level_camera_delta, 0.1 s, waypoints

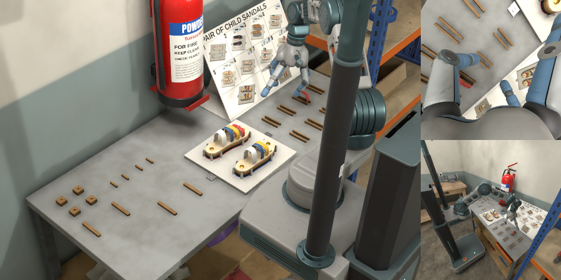R 252 1159 1692, -12 99 -11, -74 -1 67, 64, tips 0 -42 158, 124 0 139, 0 41 158, -124 0 139. Base. Camera 1263, 0 63 77, 100 0 0

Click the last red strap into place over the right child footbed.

R554510553501501501500t500501499i500500500m500500500r499500499 B500500500
